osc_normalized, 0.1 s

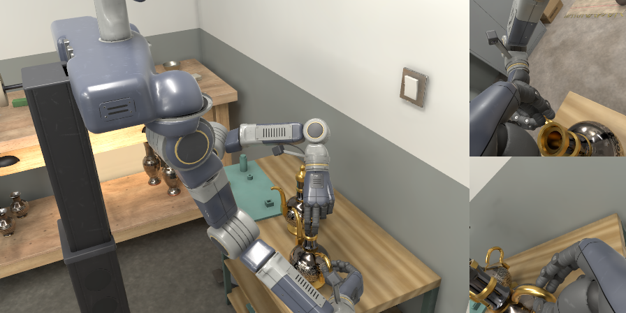R 429 -216 129, 4 97 -26, 100 -4 0, 11, tips 15 34 124, 24 59 125, 6 61 125, -10 40 64, -21 39 58. L 432 -113 206, 0 1 -100, 49 87 1, 49, tips 15 -14 124, 24 -78 125, 6 -78 125, -10 -42 58, -22 -41 52. Base. Camera -113 -956 969, 33 81 -49, 91 -40 -6

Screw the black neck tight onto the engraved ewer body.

[-0.002, 0.003, 0.002, 0.000, 0.000, 0.000, 0.80, 0.000, 0.000, 0.000, 0.000, 0.000, 0.000, 0.000, 0.000, 0.000, 0.000, 0.000, 0.000, 0.000, 0.000, 0.000, -0.002, 0.004, 0.001, 0.003, 0.003, 0.325, -0.09, 0.000, 0.000, 0.000, 0.000, 0.000, 0.000, 0.000, 0.000, 0.000, 0.000, 0.000, 0.011, -0.003, -0.002, 0.006, 0.000, 0.000, 0.000]
